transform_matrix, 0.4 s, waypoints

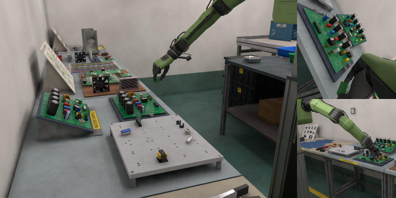R 316 -626 42, 19 -31 -93, 95 30 9, 15, tips 15 25 124, 15 65 125, 7 45 63, -10 43 56. Base. Camera 840 677 414, -32 -89 -33, -94 34 -2
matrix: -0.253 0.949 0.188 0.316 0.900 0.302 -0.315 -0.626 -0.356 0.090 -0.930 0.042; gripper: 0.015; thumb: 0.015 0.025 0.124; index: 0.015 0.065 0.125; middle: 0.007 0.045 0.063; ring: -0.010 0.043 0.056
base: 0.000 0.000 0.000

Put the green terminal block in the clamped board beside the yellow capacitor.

matrix: -0.054 0.989 0.137 0.389 0.789 0.126 -0.602 -0.623 -0.612 0.075 -0.787 0.052; gripper: 0.000; thumb: 0.017 0.045 0.118; index: 0.018 0.045 0.118; middle: 0.007 0.044 0.063; ring: -0.010 0.042 0.056
